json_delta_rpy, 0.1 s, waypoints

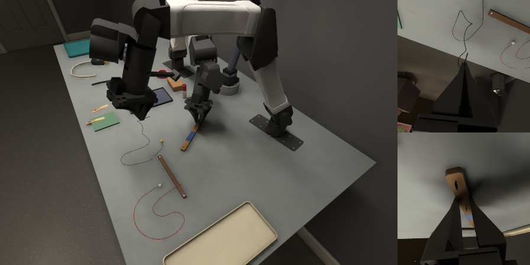R 249 90 864, 40 20 -90, -45 89 0, 17. L 466 98 1014, 36 -12 -93, 2 99 -12, 1. Camera 624 506 1381, -46 -52 -72, -76 65 2

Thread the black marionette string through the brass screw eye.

{"right": {"position": {"x": -0.1, "y": 0.0, "z": 0.0}, "rotation": {"roll": -0.1, "pitch": 0.3, "yaw": 0.4}, "grip": 0.16}, "left": {"position": {"x": 1.3, "y": 0.1, "z": 0.3}, "rotation": {"roll": -0.2, "pitch": -0.2, "yaw": 0.8}, "grip": 0.01}}
